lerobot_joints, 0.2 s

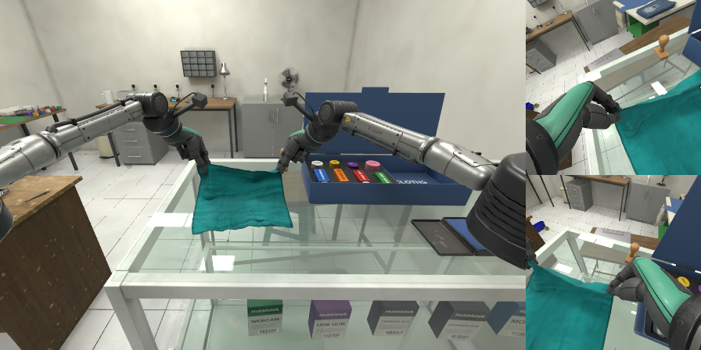R joints 99 17 -90 43 -80 52 -145, 720 -49 85, -6 50 -87, 100 0 -7, 0, tips 7 45 124, 18 44 123, 6 46 63, -10 43 56, -22 42 51. L joints 101 25 -89 44 95 -60 25, 718 160 85, -7 -31 -95, -100 0 7, 0, tips 15 -40 125, 24 -50 126, 7 -50 126, -10 -43 56, -22 -42 51. Torso joints 290. Base. Head 0 23. Camera 129 0 368, 89 0 -46, 0 -100 0
{"right_j1.pos": 99.1, "right_j2.pos": 16.6, "right_j3.pos": -89.7, "right_j4.pos": 42.8, "right_j5.pos": -80.3, "right_j6.pos": 52.3, "right_j7.pos": -144.8, "right_grip.pos": 0, "right_thumb_x.pos": 6.6, "right_thumb_y.pos": 45.1, "right_thumb_z.pos": 124.0, "right_index_x.pos": 18.5, "right_index_y.pos": 44.0, "right_index_z.pos": 123.3, "right_middle_x.pos": 6.1, "right_middle_y.pos": 45.5, "right_middle_z.pos": 62.7, "right_ring_x.pos": -9.8, "right_ring_y.pos": 43.3, "right_ring_z.pos": 55.7, "right_little_x.pos": -21.7, "right_little_y.pos": 41.6, "right_little_z.pos": 50.9, "left_j1.pos": 100.6, "left_j2.pos": 24.6, "left_j3.pos": -89.0, "left_j4.pos": 44.1, "left_j5.pos": 94.8, "left_j6.pos": -59.8, "left_j7.pos": 25.3, "left_grip.pos": 0, "left_thumb_x.pos": 14.9, "left_thumb_y.pos": -40.4, "left_thumb_z.pos": 125.2, "left_index_x.pos": 24.3, "left_index_y.pos": -50.0, "left_index_z.pos": 125.5, "left_middle_x.pos": 6.9, "left_middle_y.pos": -49.9, "left_middle_z.pos": 126.4, "left_ring_x.pos": -10.0, "left_ring_y.pos": -42.9, "left_ring_z.pos": 56.0, "left_little_x.pos": -21.8, "left_little_y.pos": -41.6, "left_little_z.pos": 50.7, "t1.pos": 290.4, "forward.pos": 0.0, "left.pos": 0.0, "turn_left.pos": 0.0, "pan.pos": -0.1, "tilt.pos": 23.0}

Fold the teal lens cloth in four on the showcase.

{"right_j1.pos": 99.9, "right_j2.pos": 22.4, "right_j3.pos": -90.9, "right_j4.pos": 53.3, "right_j5.pos": -82.8, "right_j6.pos": 49.4, "right_j7.pos": -139.8, "right_grip.pos": 0, "right_thumb_x.pos": 16.7, "right_thumb_y.pos": 64.8, "right_thumb_z.pos": 117.6, "right_index_x.pos": 21.0, "right_index_y.pos": 29.3, "right_index_z.pos": 116.0, "right_middle_x.pos": 6.3, "right_middle_y.pos": 44.5, "right_middle_z.pos": 62.7, "right_ring_x.pos": -9.9, "right_ring_y.pos": 43.6, "right_ring_z.pos": 55.5, "right_little_x.pos": -21.3, "right_little_y.pos": 41.6, "right_little_z.pos": 50.9, "left_j1.pos": 103.1, "left_j2.pos": 31.1, "left_j3.pos": -93.3, "left_j4.pos": 56.5, "left_j5.pos": 93.7, "left_j6.pos": -56.4, "left_j7.pos": 32.7, "left_grip.pos": 0, "left_thumb_x.pos": 15.8, "left_thumb_y.pos": -55.7, "left_thumb_z.pos": 119.8, "left_index_x.pos": 21.8, "left_index_y.pos": -42.6, "left_index_z.pos": 122.5, "left_middle_x.pos": 5.7, "left_middle_y.pos": -41.8, "left_middle_z.pos": 122.2, "left_ring_x.pos": -10.2, "left_ring_y.pos": -43.1, "left_ring_z.pos": 55.9, "left_little_x.pos": -21.3, "left_little_y.pos": -41.2, "left_little_z.pos": 51.2, "t1.pos": 289.3, "forward.pos": 0.0, "left.pos": 0.0, "turn_left.pos": 0.0, "pan.pos": -0.1, "tilt.pos": 23.1}
